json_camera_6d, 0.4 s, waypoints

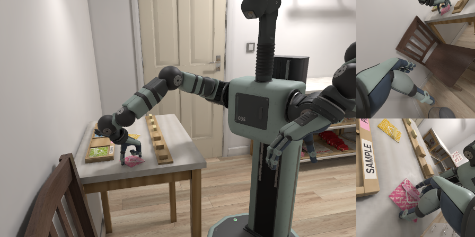R -186 162 1021, 1 95 33, 68 -25 69, 49, tips 13 -3 104, 12 81 105, 5 36 63, -9 34 55. L 254 93 569, 3 95 32, 100 -4 3, 81, tips 13 10 103, 18 -89 104, 3 -89 105, -11 -90 102. Base. Camera 476, -3 -95 -31
{"right": {"position": [-0.186, 0.162, 1.021], "rotation": [-0.729, -0.215, 0.650, 0.685, -0.245, 0.686], "gripper": 0.049, "thumb": [0.013, -0.003, 0.104], "index": [0.012, 0.081, 0.105], "middle": [0.005, 0.036, 0.063], "ring": [-0.009, 0.034, 0.055]}, "left": {"position": [0.254, 0.093, 0.569], "rotation": [-0.039, -0.316, 0.948, 0.999, -0.045, 0.026], "gripper": 0.081, "thumb": [0.013, 0.010, 0.103], "index": [0.018, -0.089, 0.104], "middle": [0.003, -0.089, 0.105], "ring": [-0.011, -0.090, 0.102]}, "base": [0.000, 0.000, 0.000]}

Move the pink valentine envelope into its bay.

{"right": {"position": [-0.185, 0.168, 1.024], "rotation": [-0.729, -0.213, 0.650, 0.684, -0.250, 0.685], "gripper": 0.046, "thumb": [0.013, 0.001, 0.101], "index": [0.013, 0.078, 0.101], "middle": [0.005, 0.036, 0.062], "ring": [-0.009, 0.034, 0.055]}, "left": {"position": [0.253, 0.094, 0.569], "rotation": [-0.039, -0.317, 0.948, 0.999, -0.046, 0.026], "gripper": 0.081, "thumb": [0.013, 0.010, 0.103], "index": [0.018, -0.089, 0.104], "middle": [0.003, -0.089, 0.105], "ring": [-0.011, -0.090, 0.102]}, "base": [0.000, 0.000, 0.000]}
